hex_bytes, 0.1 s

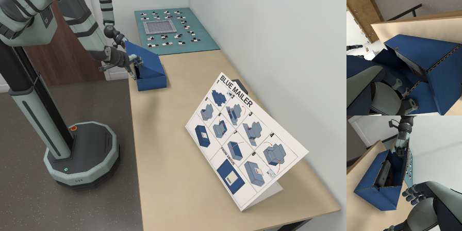R -171 555 840, 38 92 12, 13 -18 97, 69, tips 12 -1 105, 18 80 105, 3 80 106, -11 81 102. L -195 617 1134, 87 43 23, -19 -14 97, 0, tips 13 -20 104, 16 -29 100, 4 -30 100, -10 -40 103. Base. Camera 1511, 1 71 70, 100 -1 0

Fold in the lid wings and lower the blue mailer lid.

7EC81C7C88018718AE0EA800800800800800800800800800800800800800800800800800800FFF800800800800800800800800800800800800800800800
